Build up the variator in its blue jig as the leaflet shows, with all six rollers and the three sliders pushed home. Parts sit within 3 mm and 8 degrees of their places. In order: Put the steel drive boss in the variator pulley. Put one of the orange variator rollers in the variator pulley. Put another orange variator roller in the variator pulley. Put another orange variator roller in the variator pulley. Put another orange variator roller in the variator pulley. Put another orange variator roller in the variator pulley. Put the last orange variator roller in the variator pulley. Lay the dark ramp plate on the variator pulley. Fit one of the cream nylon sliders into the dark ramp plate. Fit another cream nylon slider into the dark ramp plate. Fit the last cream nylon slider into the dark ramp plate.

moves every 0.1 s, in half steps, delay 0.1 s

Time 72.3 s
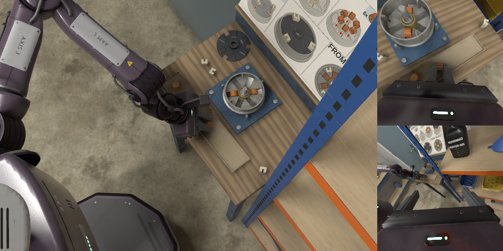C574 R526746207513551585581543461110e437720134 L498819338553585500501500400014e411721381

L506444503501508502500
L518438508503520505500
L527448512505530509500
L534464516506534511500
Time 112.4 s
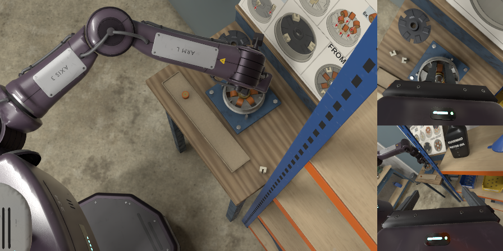C574 R526746207514551585581543461110e437720134 L525811366510596524592500461018e449718357

hold
hold
hold
L496500502
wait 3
L496492500
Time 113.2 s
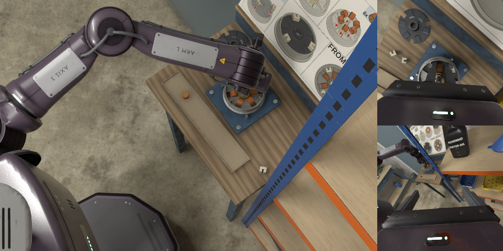C574 R526746207514551585581543461110e437720134 L525811366510596524592500461018e448718357

L496484500
L498474501
L496466500
L488452500501506497500
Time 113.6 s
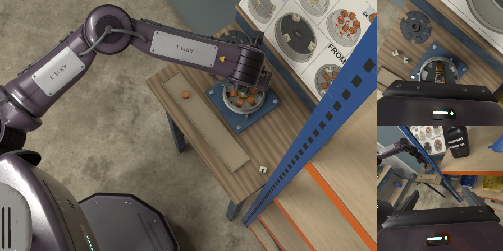C574 R526746207513551585581543461110e437720134 L525808366510596524592500461018e448717357

L481446499503512494511
L469464501506520490500
L462488501508528486500
L459504500508532486500
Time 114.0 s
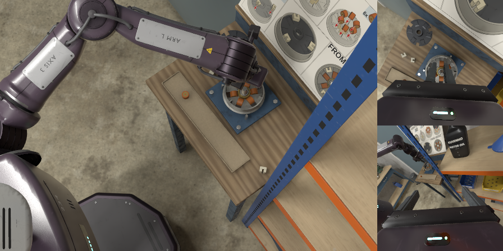C574 R526746207513551585581543461110e437720134 L521799366517595526588497453018e440710363

L458510498508532486500e440492540
L459512495510532485500
L458510493509532484500
L457510496507530485500
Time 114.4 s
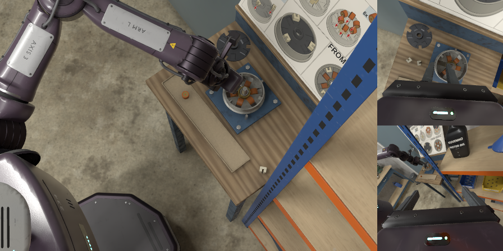C574 R526746207513551585581543461110e437719134 L512801365534590527573493432029e426708373

L457510496508530486500
L458512493510532485500e422526529
L458512493509532484500e411540528
L457510496507530485500e405546522
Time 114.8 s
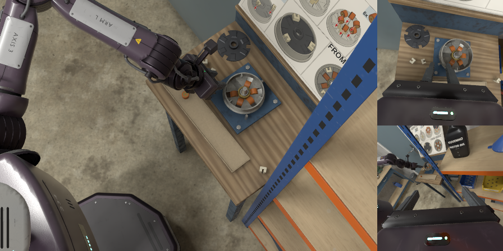C574 R526746207513551585581543461110e437720134 L503803364550584523554491416029e409712380

L457510496510530485500e400550513
L458510493510532485500e403548505
L457510492509532484500e400542496
L457510492509532484500e404536486
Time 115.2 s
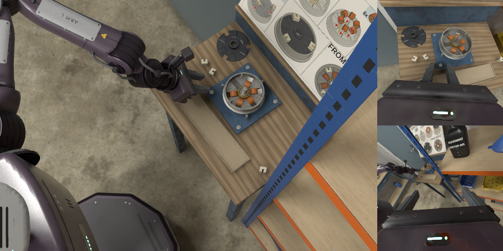C574 R526746207513551585582543461110e437719134 L494806362563576516532493405029e387722383

L458508493510532485500e417524482
L462508493508528486500e433516482
L468510495508522489500e451510481
L477516496505516493500e474508489
